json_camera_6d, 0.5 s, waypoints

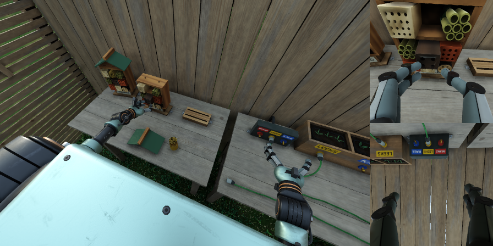R 414 129 571, 45 -55 71, -89 -33 31, 126, tips 0 -75 146, 12 74 147, -12 74 147. L -245 -117 904, 33 -41 85, 92 32 -21, 39, tips 0 28 145, 12 -28 147, -12 -28 147. Base. Camera 841, 0 -56 -83
{"right": {"position": [0.414, 0.129, 0.571], "rotation": [-0.066, 0.768, 0.637, -0.889, -0.335, 0.312], "gripper": 0.126, "thumb": [0.000, -0.075, 0.146], "index": [0.012, 0.074, 0.147], "middle": [-0.012, 0.074, 0.147]}, "left": {"position": [-0.245, -0.117, 0.904], "rotation": [0.186, -0.852, -0.489, 0.925, 0.320, -0.206], "gripper": 0.039, "thumb": [0.000, 0.028, 0.145], "index": [0.012, -0.028, 0.147], "middle": [-0.012, -0.028, 0.147]}, "base": [0.000, 0.000, 0.000]}

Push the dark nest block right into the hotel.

{"right": {"position": [0.414, 0.129, 0.571], "rotation": [-0.067, 0.768, 0.637, -0.889, -0.335, 0.311], "gripper": 0.126, "thumb": [0.000, -0.075, 0.146], "index": [0.012, 0.074, 0.147], "middle": [-0.012, 0.074, 0.147]}, "left": {"position": [-0.240, -0.119, 0.907], "rotation": [0.186, -0.849, -0.495, 0.925, 0.321, -0.204], "gripper": 0.019, "thumb": [0.000, 0.014, 0.143], "index": [0.012, -0.016, 0.145], "middle": [-0.012, -0.015, 0.144]}, "base": [0.000, 0.000, 0.000]}
